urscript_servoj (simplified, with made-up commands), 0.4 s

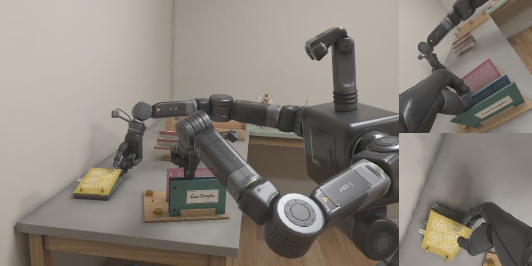R joints 105 36 -98 48 -68 68 -57, 730 -273 57, 45 75 -48, -13 -48 -87, 22, tips 14 29 124, 23 67 125, 6 64 125, -10 41 59, -22 39 53. L joints 83 27 -54 93 98 -74 -29, 507 -5 122, 1 -21 -98, -2 98 -21, 0, tips 15 -42 124, 23 -54 125, 7 -54 125, -10 -40 65, -21 -39 58. Torso joints 166. Base. Camera 633 942 477, -15 -96 -23, -99 15 4
right: servoj([1.8302, 0.6356, -1.7103, 0.8370, -1.1862, 1.1877, -0.9862])
right: rq_move(198)
right: set_thumb([0.014, 0.029, 0.124])
right: set_index([0.023, 0.067, 0.125])
right: set_middle([0.006, 0.064, 0.125])
right: set_ring([-0.010, 0.041, 0.059])
right: set_little([-0.022, 0.039, 0.053])
left: servoj([1.4563, 0.4691, -0.9403, 1.6271, 1.7129, -1.2963, -0.5000])
left: rq_move(255)
left: set_thumb([0.015, -0.042, 0.124])
left: set_index([0.023, -0.054, 0.125])
left: set_middle([0.007, -0.054, 0.125])
left: set_ring([-0.010, -0.040, 0.065])
left: set_little([-0.021, -0.039, 0.058])
set_torso([0.166])
set_base([0.000, 0.000, 0.0000])

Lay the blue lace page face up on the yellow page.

right: servoj([1.9013, 0.6847, -1.7423, 0.8882, -1.2113, 1.2618, -0.9705])
right: rq_move(184)
right: set_thumb([0.015, 0.026, 0.124])
right: set_index([0.024, 0.068, 0.125])
right: set_middle([0.006, 0.068, 0.125])
right: set_ring([-0.010, 0.040, 0.065])
right: set_little([-0.021, 0.039, 0.058])
left: servoj([1.4706, 0.4666, -0.9348, 1.6258, 1.7196, -1.3050, -0.4907])
left: set_thumb([0.021, -0.082, 0.097])
left: set_index([0.018, -0.031, 0.113])
left: set_middle([0.004, -0.032, 0.111])
left: set_ring([-0.010, -0.040, 0.061])
left: set_little([-0.020, -0.040, 0.055])
set_base([0.000, 0.000, -0.0001])
